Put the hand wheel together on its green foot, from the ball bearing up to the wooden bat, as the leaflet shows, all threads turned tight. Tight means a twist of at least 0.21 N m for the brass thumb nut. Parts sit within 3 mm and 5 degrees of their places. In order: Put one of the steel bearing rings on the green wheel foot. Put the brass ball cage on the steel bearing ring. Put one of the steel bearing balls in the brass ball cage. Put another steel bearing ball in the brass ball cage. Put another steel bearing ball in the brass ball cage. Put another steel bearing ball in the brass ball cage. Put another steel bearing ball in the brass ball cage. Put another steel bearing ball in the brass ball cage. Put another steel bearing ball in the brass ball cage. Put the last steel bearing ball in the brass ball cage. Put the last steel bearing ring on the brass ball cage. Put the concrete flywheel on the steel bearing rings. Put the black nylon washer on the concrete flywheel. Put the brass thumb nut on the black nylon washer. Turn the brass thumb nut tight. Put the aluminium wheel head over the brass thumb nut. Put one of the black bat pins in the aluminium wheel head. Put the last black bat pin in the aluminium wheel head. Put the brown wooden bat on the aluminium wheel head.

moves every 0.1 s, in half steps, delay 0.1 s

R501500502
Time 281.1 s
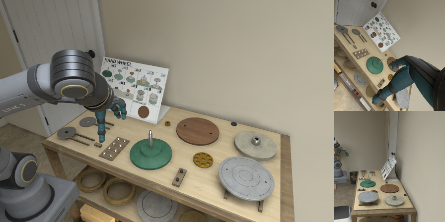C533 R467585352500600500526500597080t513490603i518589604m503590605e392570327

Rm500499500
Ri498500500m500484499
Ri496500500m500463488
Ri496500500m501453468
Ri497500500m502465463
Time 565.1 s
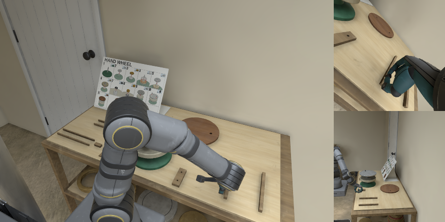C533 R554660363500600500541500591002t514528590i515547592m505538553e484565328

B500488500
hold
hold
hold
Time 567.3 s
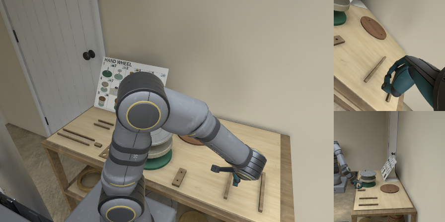C533 R560645360500600500541500591002t515527590i516547592m505538553e491551326

R483490528500508500500
R468480553500516500500
R455472574500524500500
R445466589500530500500
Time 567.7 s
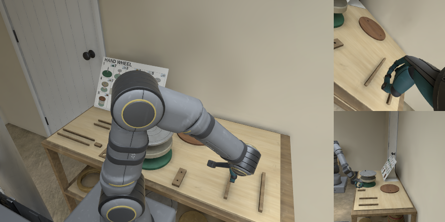C533 R557644364500600500545500590002t514527590i517547592m505538553e487550326

R440462599500532500500
R435462603500532500500
R431464604500534500500
R424468600501536502500
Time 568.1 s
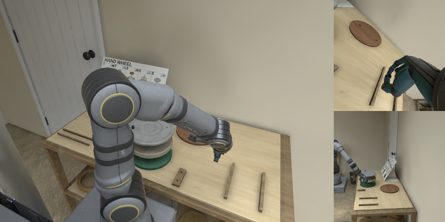C533 R547638381501600499560500580002t514527590i517547592m505538553e476549326

R419472598502536501500e429510534
R410480590502536501500
R404488585502536499500
R397496581501536502500
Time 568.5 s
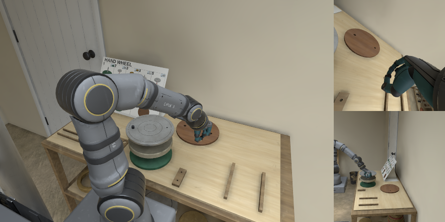C533 R533632398500600500576500565002t514527590i517547592m505538553e463551331

R395498575501534502500
R399500568501532502500
R410500561501528502500
R427502549501524502500
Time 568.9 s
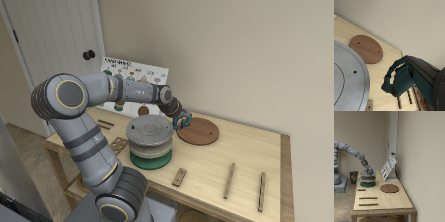C533 R515631411501600500588499548002t514527590i517547592m505538553e445559340

R446502537501518502500
R466500525
R483500513500504500500
hold
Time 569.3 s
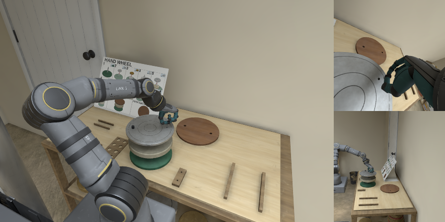C533 R504632419500600500593500537002t514527590i517547591m505538553e437566344

R502500499
hold
Rt502505498i500494496
Rt502503499i500496498
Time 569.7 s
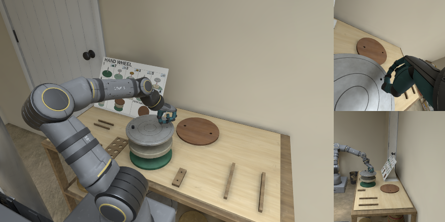C533 R503632419500600500593500537002t514527590i517547591m505538553e436566344

Ri499497499m500500501
hold
Rt500503499m500500502
hold
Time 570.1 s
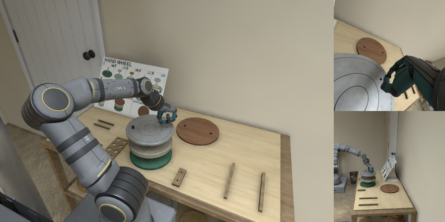C533 R503632419500600500593500537003t516527590i515547592m505537554e436566344

hold
R502500501498502501500
R502504501
R502508501498500499500i501496498
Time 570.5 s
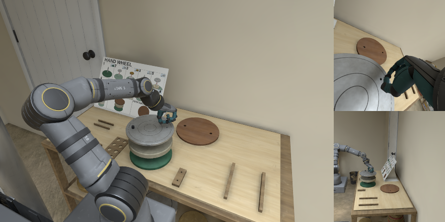C533 R503632419500600500593500536003t516527591i515547592m505537555e436566344

R502510501498500499500
R502510501498500499500
R502510501498500499500t500504499m500500499
R502510501
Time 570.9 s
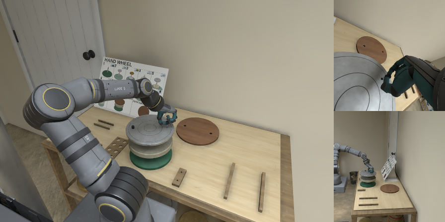C533 R503633419501600498593500536003t516527591i516547592m505537555e436567346

R502508499
R502506499i501496497
R502504499
R502504499
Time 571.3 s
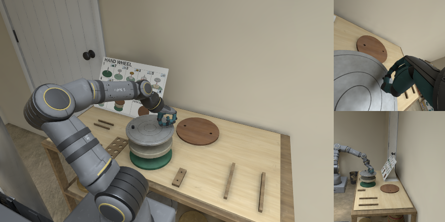C533 R503635419502600498593499536003t515527591i516547592m505537554e436568346

hold
R502504499
hold
R502504501t500504498
